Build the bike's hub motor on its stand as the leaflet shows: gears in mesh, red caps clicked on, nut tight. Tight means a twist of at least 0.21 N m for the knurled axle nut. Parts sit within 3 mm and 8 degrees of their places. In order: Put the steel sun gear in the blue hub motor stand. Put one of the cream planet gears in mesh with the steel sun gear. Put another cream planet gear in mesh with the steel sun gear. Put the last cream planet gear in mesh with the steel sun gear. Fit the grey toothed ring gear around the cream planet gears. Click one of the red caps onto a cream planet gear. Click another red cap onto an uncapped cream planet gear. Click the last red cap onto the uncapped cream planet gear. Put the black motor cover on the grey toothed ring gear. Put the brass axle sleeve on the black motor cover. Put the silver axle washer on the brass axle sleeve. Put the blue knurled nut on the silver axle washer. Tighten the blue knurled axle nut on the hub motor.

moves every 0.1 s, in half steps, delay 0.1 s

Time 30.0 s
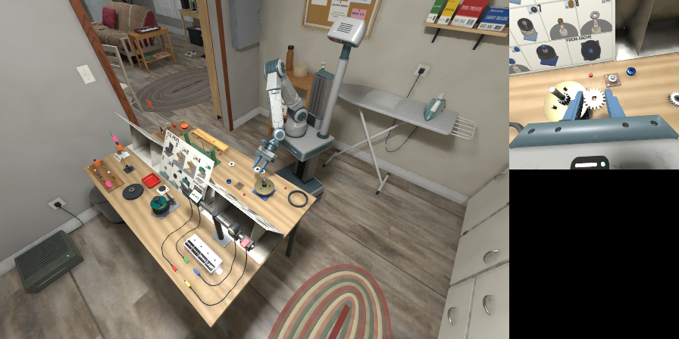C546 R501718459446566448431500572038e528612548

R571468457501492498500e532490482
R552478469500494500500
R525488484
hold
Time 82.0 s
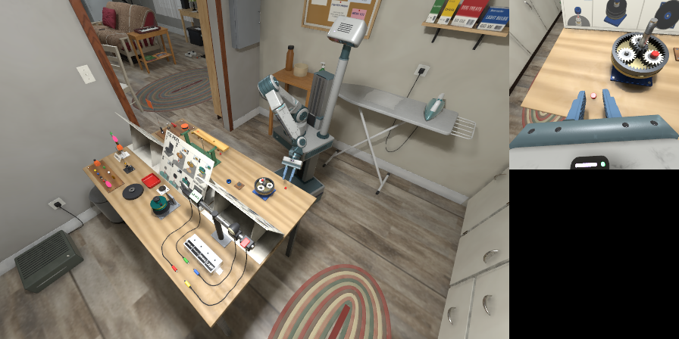C546 R545733452468568434411500545030e519627529

R503502500500502500500
hold
hold
R495512491
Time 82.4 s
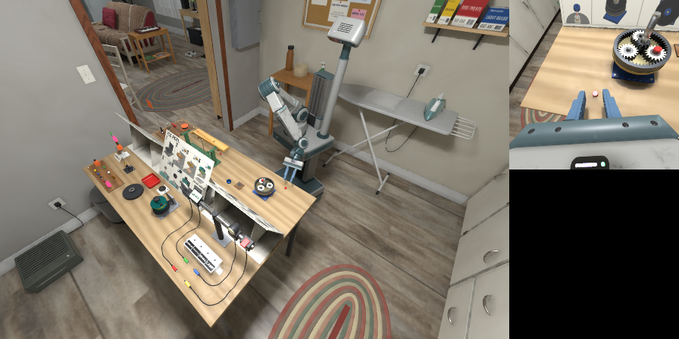C546 R546734452466568435411500546030e520628526

R489526481
R487534477
R490534480
R494532485
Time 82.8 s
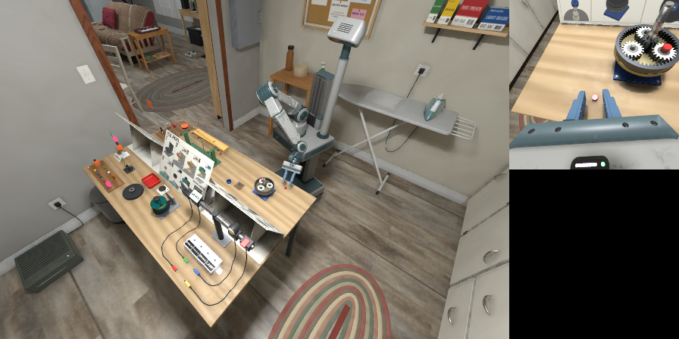C546 R544739448466568435411500546030e517633523

R497526490
R498512496
hold
hold
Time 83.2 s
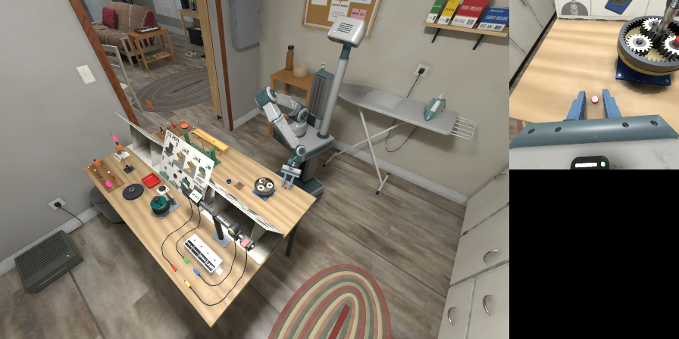C546 R543744446466568435411500546030e515638519

R500500500500500500470
hold
hold
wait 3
R500480500
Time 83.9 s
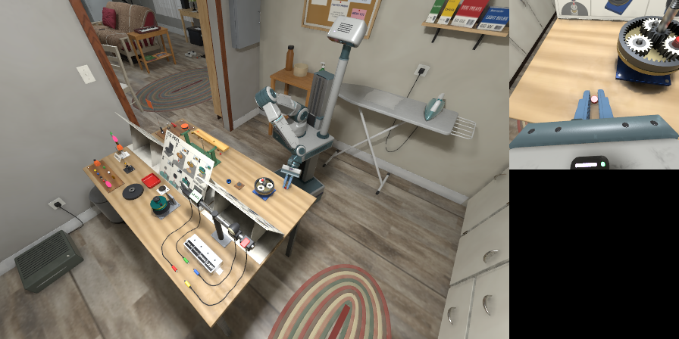C546 R543744446466568435411500546013e515638519

R497458500
R491446498500506500500
R484448495500512500500
R481462493500524500500
